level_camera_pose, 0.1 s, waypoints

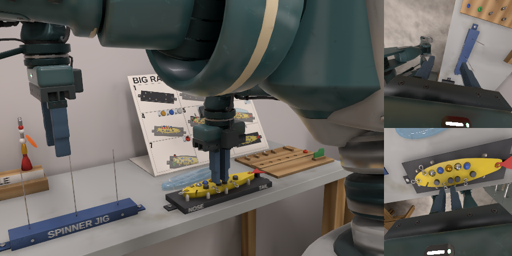R 53 282 716, 0 100 0, 83 0 56, 13. L -216 140 519, 0 100 0, -53 0 85, 63. Base. Camera 341, -1 23 97, 100 3 0
R513570429500600500583500556013 L446535380500600500447500585063 B500500500

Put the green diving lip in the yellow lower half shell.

R520568435500600500574500567013
